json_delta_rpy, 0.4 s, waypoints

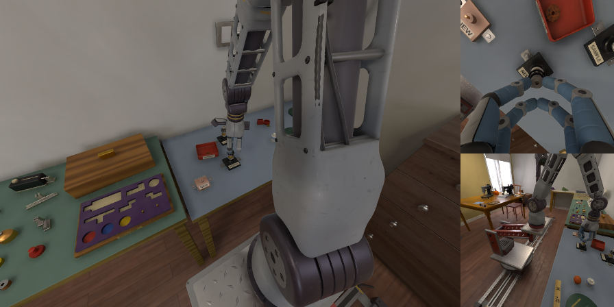R 715 -117 92, 0 -1 -100, 80 -60 0, 14, tips 18 -15 146, 18 15 146, -18 6 143, -18 -6 143. Base. Head -31 45. Camera 306 149 549, 61 -36 -71, -51 -86 0

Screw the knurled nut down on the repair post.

{"arm": {"position": {"x": -7.5, "y": 14.4, "z": -0.6}, "rotation": {"roll": 0.4, "pitch": -0.2, "yaw": -54.5}, "grip": 0.00, "thumb": {"thumb_x": 0.2, "thumb_y": 10.6, "thumb_z": -4.8}, "index": {"index_x": 0.0, "index_y": -15.4, "index_z": -6.8}, "middle": {"middle_x": 0.0, "middle_y": -6.1, "middle_z": -3.0}, "ring": {"ring_x": 0.0, "ring_y": 6.5, "ring_z": -2.9}}, "base": {"forward": 0.1, "left": 0.1, "turn_left": 0.0}, "head": {"pan": -0.1, "tilt": -0.1}}
